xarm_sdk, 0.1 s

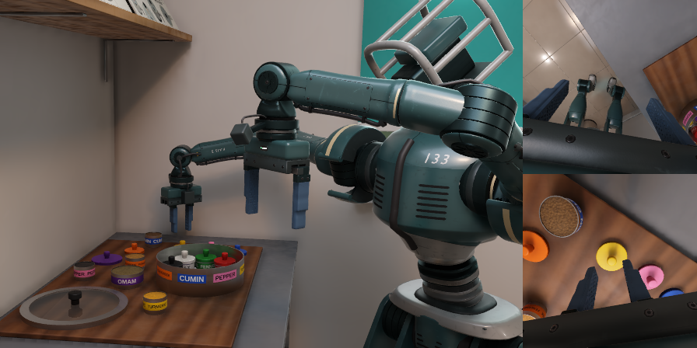R 210 -735 939, 0 -1 -100, -100 -3 0, 36. L 460 4 1154, 0 0 -100, 0 -100 0, 110. Base. Camera 1039 723 1361, -60 -78 -15, -80 61 3
right.set_servo_cartesian([209.8, -734.6, 938.7, 179.8, -0.4, -88.5])
right.set_gripper_position(280)
left.set_servo_cartesian([460.1, 4.0, 1153.6, 180.0, 0.0, 0.1])
left.set_gripper_position(850)
base.move(0.0, 0.0, 0.0)

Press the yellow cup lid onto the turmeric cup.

right.set_servo_cartesian([209.9, -734.5, 936.7, 179.8, -0.4, -88.5])
left.set_servo_cartesian([460.1, 3.9, 1153.6, 180.0, 0.0, 0.1])
base.move(0.0, 0.1, 0.0)
